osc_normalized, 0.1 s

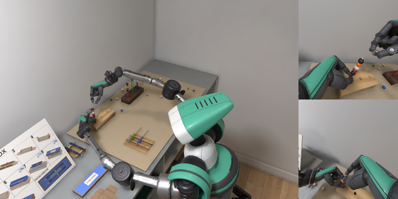R 744 -127 195, -1 59 -81, 100 1 0, 1, tips 16 34 125, 16 55 126, 7 45 63, -10 43 56, -22 42 51. L 752 -99 76, -15 -84 -52, -98 18 0, 0, tips 15 -35 125, 16 -55 126, 7 -45 63, -10 -43 56, -22 -41 51. Base. Camera 10 905 1092, 29 -76 -58, -93 -36 1

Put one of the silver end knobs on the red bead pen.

[0.005, -0.002, 0.000, 0.000, 0.000, 0.000, 1.00, 0.000, -0.009, 0.006, -0.003, 0.008, 0.004, 0.000, 0.000, 0.000, 0.000, 0.000, 0.000, 0.000, 0.000, 0.000, 0.000, 0.000, 0.000, 0.000, 0.000, 0.000, 1.00, 0.000, 0.000, 0.000, 0.000, 0.000, 0.000, 0.000, 0.000, 0.000, 0.000, 0.000, 0.000, 0.000, 0.000, 0.000, 0.000, 0.000, 0.000]
